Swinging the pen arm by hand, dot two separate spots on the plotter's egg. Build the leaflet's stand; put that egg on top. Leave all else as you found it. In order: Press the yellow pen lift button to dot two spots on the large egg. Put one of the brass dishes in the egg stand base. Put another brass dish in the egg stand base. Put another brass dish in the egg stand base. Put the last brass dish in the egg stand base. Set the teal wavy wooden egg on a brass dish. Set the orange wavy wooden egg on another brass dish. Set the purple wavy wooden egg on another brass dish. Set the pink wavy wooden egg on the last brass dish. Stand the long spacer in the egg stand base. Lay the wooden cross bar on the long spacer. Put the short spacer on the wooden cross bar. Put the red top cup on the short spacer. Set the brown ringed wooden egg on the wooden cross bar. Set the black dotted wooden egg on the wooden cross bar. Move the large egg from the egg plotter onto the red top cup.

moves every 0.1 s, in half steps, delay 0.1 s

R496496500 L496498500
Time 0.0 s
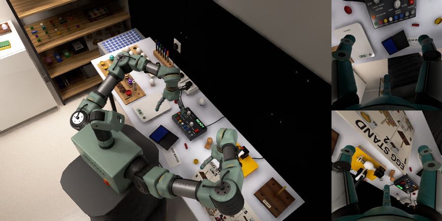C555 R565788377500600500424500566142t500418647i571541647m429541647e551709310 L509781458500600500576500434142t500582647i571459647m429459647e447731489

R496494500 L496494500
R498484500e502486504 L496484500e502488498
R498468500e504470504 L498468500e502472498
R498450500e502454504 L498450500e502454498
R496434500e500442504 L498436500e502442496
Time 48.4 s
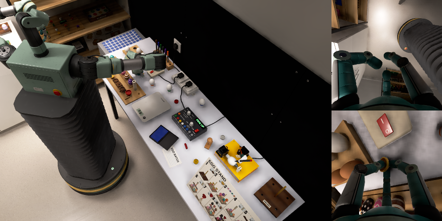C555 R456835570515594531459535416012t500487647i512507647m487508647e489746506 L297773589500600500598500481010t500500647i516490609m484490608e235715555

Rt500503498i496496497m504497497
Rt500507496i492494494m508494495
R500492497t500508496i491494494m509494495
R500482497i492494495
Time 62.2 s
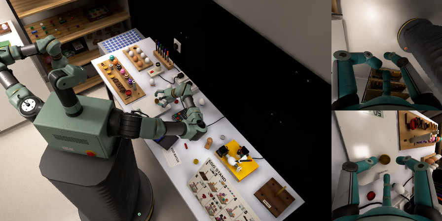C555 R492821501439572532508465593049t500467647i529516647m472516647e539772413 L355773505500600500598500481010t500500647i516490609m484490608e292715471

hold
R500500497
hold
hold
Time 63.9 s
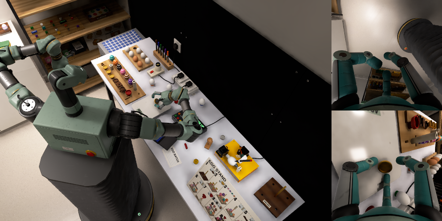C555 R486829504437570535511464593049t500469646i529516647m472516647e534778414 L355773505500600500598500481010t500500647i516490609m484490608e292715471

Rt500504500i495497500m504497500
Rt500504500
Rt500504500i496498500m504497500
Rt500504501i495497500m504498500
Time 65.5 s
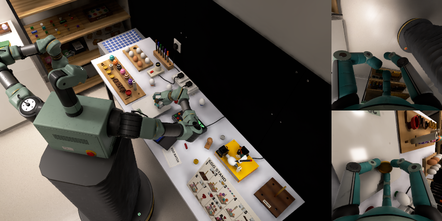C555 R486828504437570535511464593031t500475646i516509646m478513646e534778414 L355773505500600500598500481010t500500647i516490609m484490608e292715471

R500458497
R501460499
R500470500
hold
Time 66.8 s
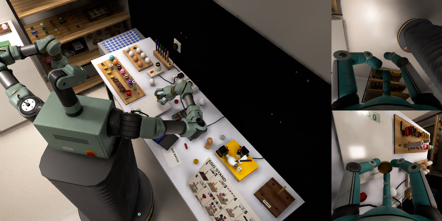C555 R491816502435571528494458591031t500475646i516509646m478513646e539770415 L355773505500600500598500481010t500500647i516490609m484490608e292715471

R566424472522430474500
R568424470521430470500
R566424472521430467500t500507498i492496497m509494497
R566424472520432466500t500508497i491496496m510493496
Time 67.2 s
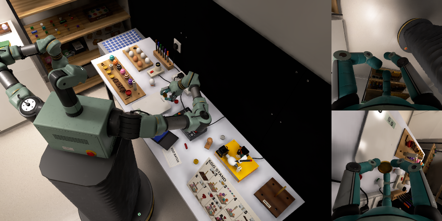C555 R501806498437577514458451576031t500475646i516509646m478513646e544759419 L355773505500600500598500481010t500500647i516490609m484490608e292715471

R566424472519432464500i490495495m511493495
R565424470517432463500i492496496m509494496
R565426470517434460500i491495496m511494496
R564426469516434458500t500508497
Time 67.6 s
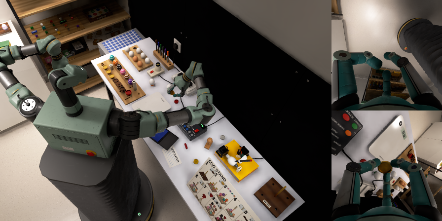C555 R512795494450586502426455550030t500475646i516509646m478513646e547746422 L355773505500600500598500481010t500500647i516490609m484490608e292715471

R564426469516436455500
R564426469515438454500m511493495
R562426470513440452500t500507498i491496497m509493496
R559428470513444452500t500505498i494497497m507495497
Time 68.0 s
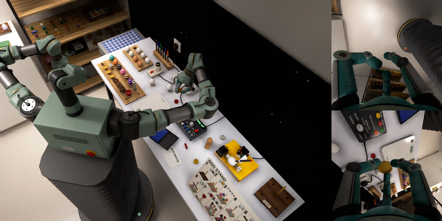C555 R522784489471596497406472517030t500475646i516509646m478513646e549735421 L355773505500600500598500481010t500500647i516490609m484490608e292715471

R549438474512452457500
R538452479509464465500t500506498
R525468486504476478500
R512482492502488487500
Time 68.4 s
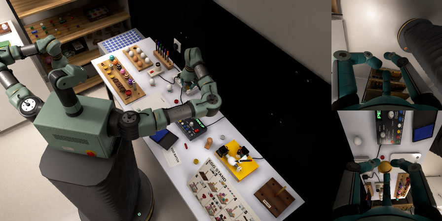C555 R531775485495600499401495489031t500475646i517509646m478513646e551726418 L355773505500600500598500481010t500500647i516490609m484490608e292715471

hold
hold
hold
hold
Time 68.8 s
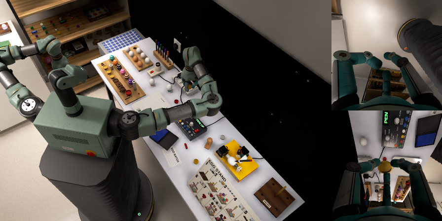C555 R533773485500600500401500484031t500475646i517509646m478513646e551725417 L355773505500600500598500481010t500500647i516490609m484490608e292715471

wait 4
B499499500
R497496497 B495495500
B489490500
B484484500
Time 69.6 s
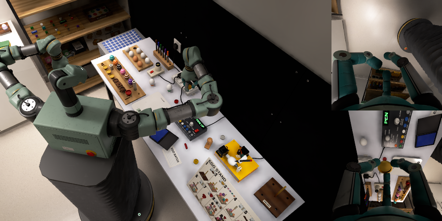C555 R533773484500600500401500484031t500475646i517509646m478513646e552725416 L355773505500600500598499481010t500500647i516490609m484490608e293715470

B478478500
R505498493 B473473500
Ri494498498 B468469500
B464465500
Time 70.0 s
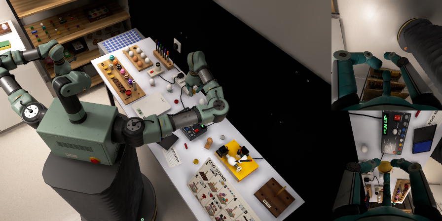C555 R540773474500600500401500484031t500475646i517509646m478513646e559725406 L362773494501600500598499481010t500500647i516490609m484490608e300714460

B459460500
B456457500
B453454500
B451452500
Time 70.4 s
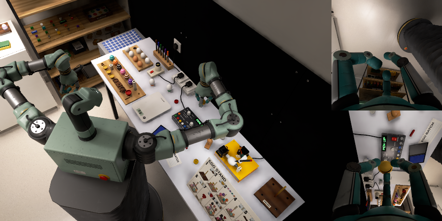C555 R553773455500600500401500484031t500475646i517510646m478513646e572725387 L375773475501600500598499481010t500500647i516490609m484490608e312715441

B449450500
B447448500
B447448500
B447448500
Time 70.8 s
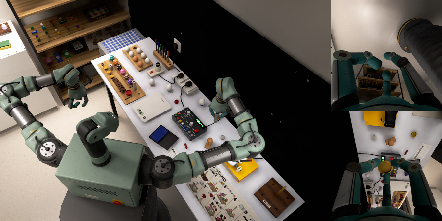C555 R570773430500600500401500484031t500475646i517510646m478513646e588725362 L391773450500600500598500481010t500500647i516490609m484490608e329715416

B448449500
B449450500
B451452500
B453454500
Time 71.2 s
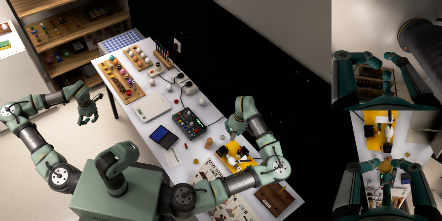C555 R587773404500600500401500484031t500475646i517510646m478513646e605725337 L409773424500600500598500481010t500500647i516490609m484490608e346715391

B456457500
B460461500
B464465500
B469469500
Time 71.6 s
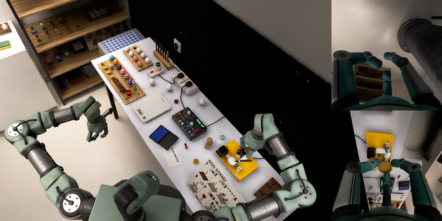C555 R602773383500600500401500484031t500475646i517510646m478513646e620725316 L424773403500600500598500481010t500500647i516490609m483490608e361715369

B474474500
B479479500
B484485500
B489490500
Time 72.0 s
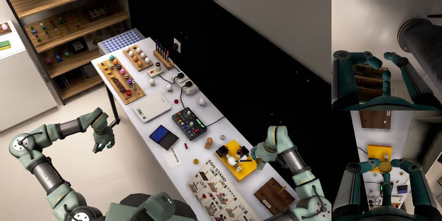C555 R611773369500600500401500484031t500475646i517510646m478513646e629725303 L433773389500600500598500481010t500500647i516490609m484490608e370715356

hold
hold
hold
hold
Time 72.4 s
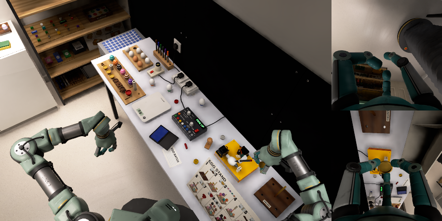C555 R613773366500600500401500484031t500475646i517510646m478513646e631725299 L434773386500600500598500481010t500500647i516490609m484490608e372715353

hold
hold
hold
hold
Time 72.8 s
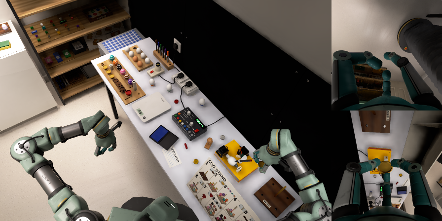C555 R612773366500600500401500484031t500475646i517510646m478513646e631725299 L434773386500600500598500481010t500500647i516490609m484490608e372715353

Ri494496497
hold
hold
hold
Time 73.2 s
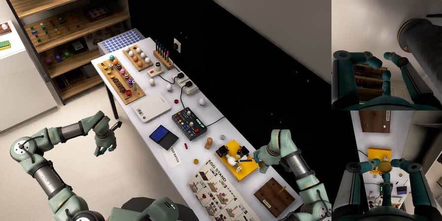C555 R612773366500600500401500484031t500475646i517509646m478513646e631725299 L434773386500600500598500481010t500500647i516490609m484490608e372715353

R519500488
R543506482
R583518484
R616532491
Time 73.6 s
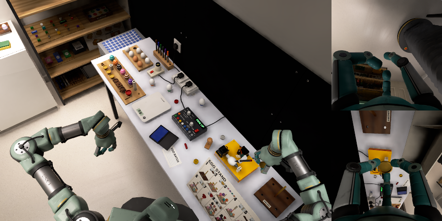C555 R615773366500600500401500484031t500475646i517509646m478513646e631725298 L434773386500600500598500481010t500500647i516490609m484490608e372715353

R644548509
R660562524
R663580524t501507498i492497497m509494496
R657592509500498497500i491496497m510494496
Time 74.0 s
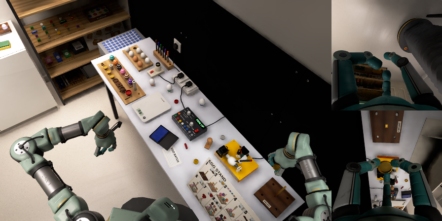C555 R634780366499600500401499484031t500475646i517509646m478513646e632726296 L434773386500600500598500481010t500500647i516490609m484490608e372715353

R628606465t501509497i491496496m511493495
R596614418i491495496
R559620384t501508497
R531622374t501508497
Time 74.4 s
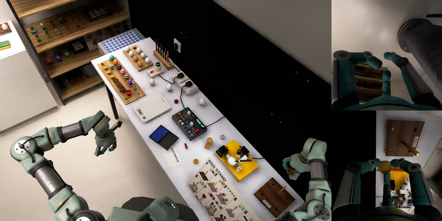C555 R656796365499600499401499483030t500475646i517509646m478513646e630732299 L434773387500600500598500481010t500500647i516490609m483490608e372715353

R515626397
R505626431
R499612463
R498590483
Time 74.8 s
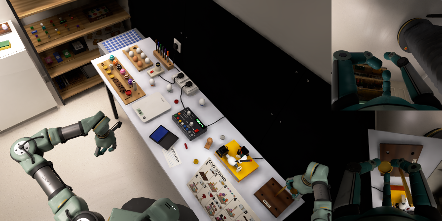C555 R660815348500600500401500483030t500475646i517509646m478513646e633738286 L434773386500600500598500481010t500500647i516490609m484490608e372715353

R498556491
hold
Rt501506498i494498498m507495497
hold
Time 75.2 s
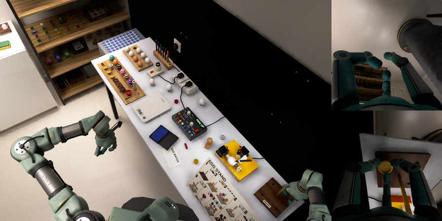C555 R660827346500600500401500483030t500475646i517509646m478513646e632743286 L434773387500600500598500481010t500500647i516490609m484490608e372715353

hold
Ri493497497
hold
hold
R497498500
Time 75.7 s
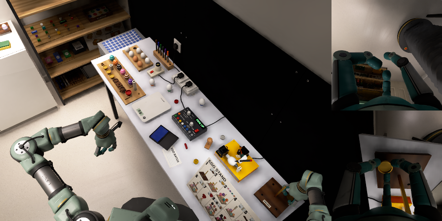C555 R660828346500600500401500483031t500475646i517510647m478513646e632743286 L434773386500600500598500481010t500500647i516490609m484490608e372715353

R494500503
R494504505497500500500
R496508504
R497510503
R497510500
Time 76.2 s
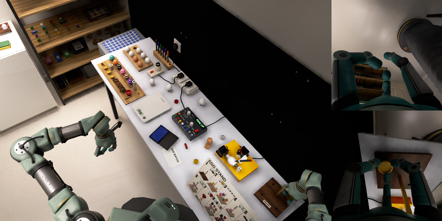C555 R660828347500600499401500483031t500475646i517510647m478513646e632744288 L434773386500600500598500481010t500500647i516490609m484490608e372715353

R497510497
R497510497
hold
R499504499
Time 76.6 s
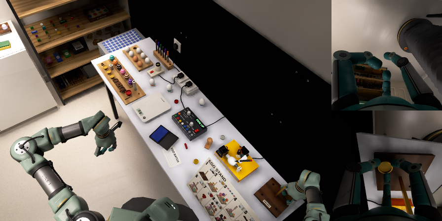C555 R660831347500600498401500483031t500475646i517510647m478513646e631745288 L434773386500600500598500481010t500500647i516490609m484490608e372715353

hold
hold
hold
hold
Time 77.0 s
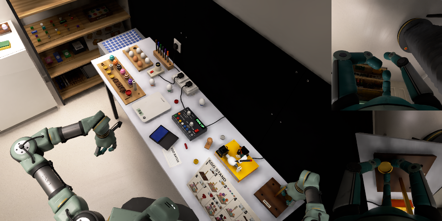C555 R660832347500600498401500483031t500475646i517510647m478513646e631746289 L434773386500600500598500481010t500500647i516490609m484490608e372715353

Rt500503499i497498499m504497499
Rt500500499i499500500m501500500
Rt500498500i501501500m499501500
Rt500497500i502502500m498501500
Rt500496500i503502499m497502499
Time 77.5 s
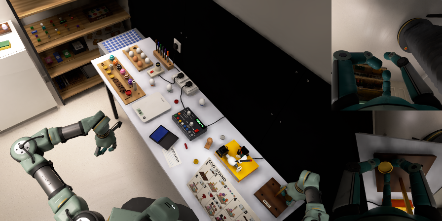C555 R660832347500600498401500483034t500474646i518510647m477514647e631746289 L434773386500600500598500481010t500500647i516490609m484490608e372715353

Rt500496500i508504500m496502500
Rt500498500i508504500m497501500
Rm499500500
R496494498m500499500
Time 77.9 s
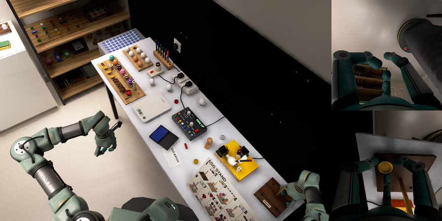C555 R660832347500600498401500483044t500470646i525514647m473516646e631746289 L434773386500600500598500481010t500500647i516490609m484490608e372715353

hold
R499486499
R499472499
R499444499
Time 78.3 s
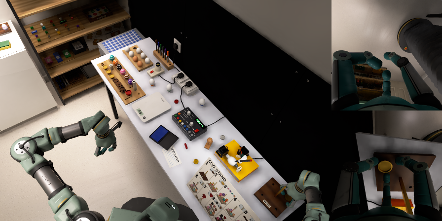C555 R660831347500600498401500483045t500470646i527515647m474515646e631746289 L434773386500600500598500481010t500500647i516490609m484490608e372715353

R497412497
R497382497
R496362498
R483354502
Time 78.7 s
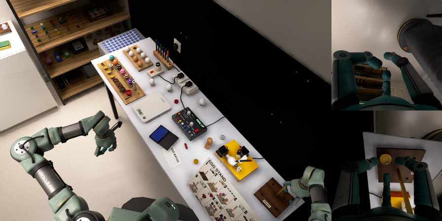C555 R660818347501600498401500483045t500470646i527515647m474515646e633740286 L434773386500600500598500481010t500500647i516490609m484490608e372715353

R460354510
R427366521
R394384532
R365406542
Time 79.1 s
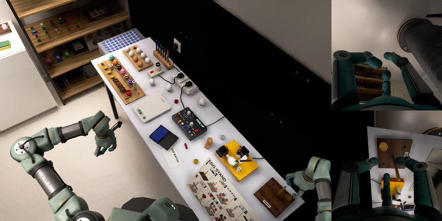C555 R654797349501600499401500483045t500470646i527515647m474515646e634732282 L434773386500600500598500481010t500500647i516490609m484490608e372715353

R346430548
R335452551
R331468552
R329482553
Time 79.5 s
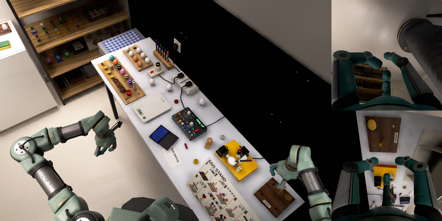C555 R631786357501600498401501483045t500470646i527515647m474515646e634730286 L434773386500600500598500481010t500500647i516490609m484490608e372715353

R329494553e473514595
R335506551e467518600
R346514545e463520599
R371516537
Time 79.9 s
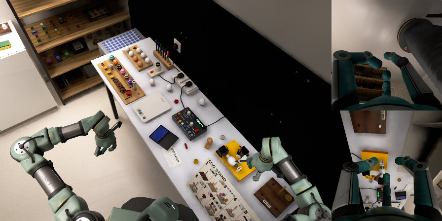C555 R605786365501600498401501483045t500470646i527515647m474515646e631732298 L434773386500600500598500481010t500500647i516490609m484490608e372714353

R401516528
R433512518
hold
hold
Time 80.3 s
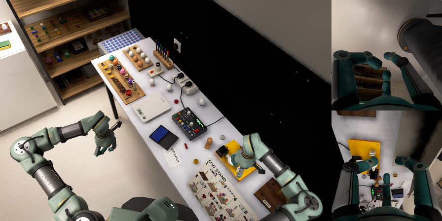C555 R590788369501600498401500484045t500470646i527515647m474515646e626735309 L434773386500600500598500481010t500500647i516490609m484490608e372715353

hold
hold
R499498499
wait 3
B502502500
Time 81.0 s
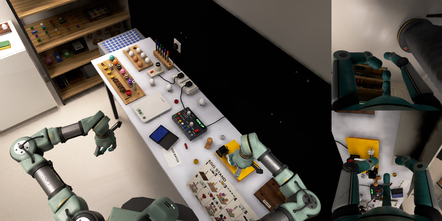C555 R589789370500600498401500483045t500470646i527515647m474515646e625735311 L434773386500600500598500481010t500500647i516490609m484490608e372715353

B505505500
B510509500
B514514500
B518518500
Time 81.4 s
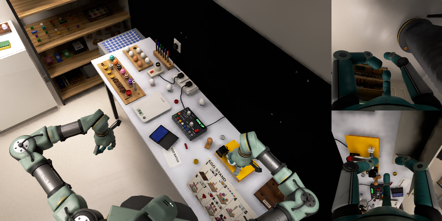C555 R587789373500600499401500483045t500470646i527515647m474515646e624735313 L433772389500600500598500481010t500500647i516490609m484490608e370715355

B522521500
B525525500
B529529500
B532532500
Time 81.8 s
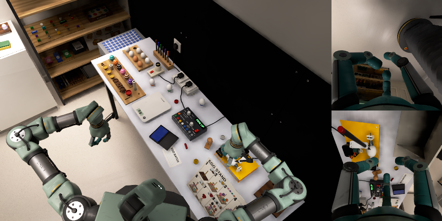C555 R579789384500600498401500483045t500470646i527515647m474515646e617735324 L425773401500600500598500481010t500500647i516490609m484490608e364715365

B536535500
B539538500
B542540500
B544543500
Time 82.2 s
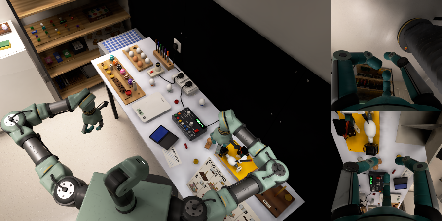C555 R567789402500600498401500483045t500470646i527515647m474515646e605735341 L413773418500600500598500481010t500500647i516490609m484490608e352715382

B546546500
B548548500
B550549500
B552551500
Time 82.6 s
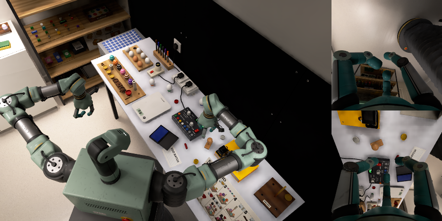C555 R552789425500600498401500483045t500470646i527515647m474515646e590735363 L397773441500600500598500481010t500500647i516490609m484490608e337715405

B553552500
B554553500
B555554500
B555554500
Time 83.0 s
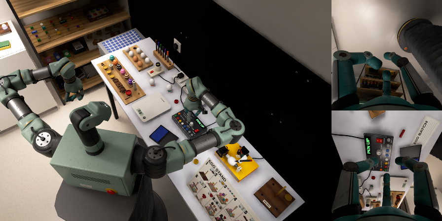C555 R534789451500600498401500483045t500470646i527515647m474515646e573735388 L380773467500600500598500481010t500500647i516490609m484490608e320715430

B555554500
B555554500
B554554500
B553552500
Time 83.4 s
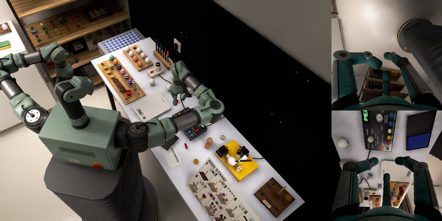C555 R516789478500600498401500483045t500470646i527515647m474515646e555735415 L361773494500600500598500481010t500500647i516490609m484490608e301715457

B552551500
B551550500
B549548500
B547546500
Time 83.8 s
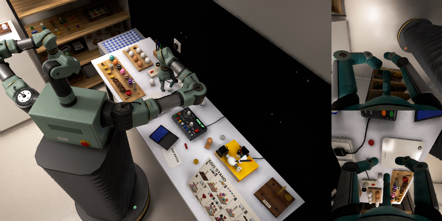C555 R499789503500600498401500483045t500470646i527515647m474515646e537735441 L344773520500600500598500481010t500500647i516490609m484490608e284715483

B544543500
B541541500
B539538501
B536535500
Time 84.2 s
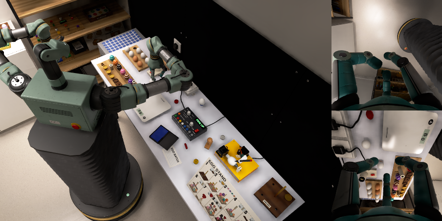C555 R484789524501600498401500483045t500470646i527515647m474515646e523735462 L330773541500600500598500481010t500500647i516490609m484490608e269715504

B533532500
B529529500
B526525500
B522522500
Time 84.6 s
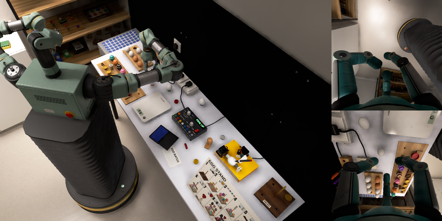C555 R474789540501600498401500483045t500470646i527515647m474515646e512735479 L319773556501600500598499481010t500500647i516490609m484490608e258715521

B518518500
B514514500
B510510500
B506506500
